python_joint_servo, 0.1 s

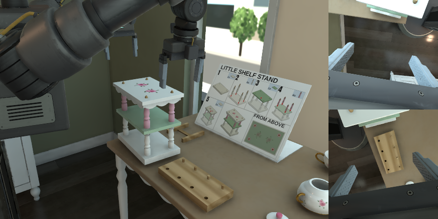R joints 123 21 -103 113 -69 29 -94, 454 -106 329, -2 12 -99, 98 17 0, 110. L joints 139 53 -116 135 -72 30 -88, 383 302 329, 2 -12 -99, -99 -17 0, 110. Torso joints 737. Base. Camera 110 -825 567, 35 86 -38, 93 -38 1
right.servo_j([2.148, 0.374, -1.796, 1.981, -1.209, 0.501, -1.648])
right.gripper.move(0.110)
left.servo_j([2.420, 0.921, -2.030, 2.355, -1.257, 0.516, -1.536])
left.gripper.move(0.110)
torso.move(0.737)
base.move(0.000, 0.000, 0.000)

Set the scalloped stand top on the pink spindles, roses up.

finish()
